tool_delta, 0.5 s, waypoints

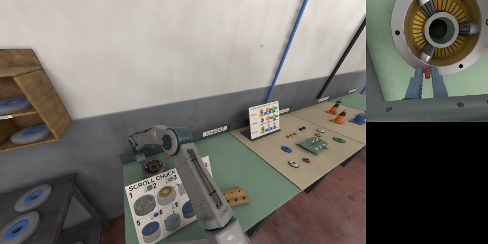R -272 683 548, 0 100 0, 41 0 -91, 15. Base. Camera 772, 0 53 85, 100 0 0

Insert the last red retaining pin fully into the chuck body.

R499500480 B500500500
